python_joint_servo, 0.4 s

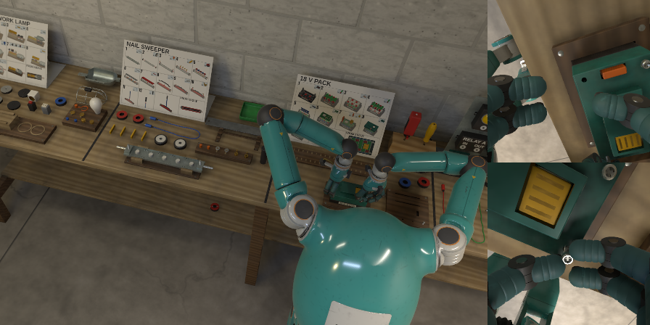R joints 110 47 -78 124 -84 83 -17, 345 -33 73, 1 0 -100, 47 -88 0, 2, tips 0 -11 129, 12 9 131, -12 7 130. L joints 132 63 -99 132 -72 68 68, 337 106 108, 0 0 -100, 93 -37 0, 33, tips 0 26 129, 12 -24 131, -12 -24 131. Torso joints 439. Base. Camera -786 299 1485, 64 10 -76, 22 -97 6
right.servo_j([1.923, 0.813, -1.365, 2.162, -1.472, 1.454, -0.299])
right.gripper.move(0.002)
right.move_thumb(0.000, -0.011, 0.129)
right.move_index(0.012, 0.009, 0.131)
right.move_middle(-0.012, 0.007, 0.130)
left.servo_j([2.302, 1.099, -1.735, 2.310, -1.260, 1.195, 1.191])
left.gripper.move(0.033)
left.move_thumb(0.000, 0.026, 0.129)
left.move_index(0.012, -0.024, 0.131)
left.move_middle(-0.012, -0.024, 0.131)
torso.move(0.439)
base.move(0.000, 0.000, 0.000)

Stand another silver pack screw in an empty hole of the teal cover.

right.servo_j([1.918, 0.812, -1.369, 2.162, -1.478, 1.452, -0.298])
right.gripper.move(0.000)
right.move_index(0.012, 0.007, 0.130)
left.gripper.move(0.034)
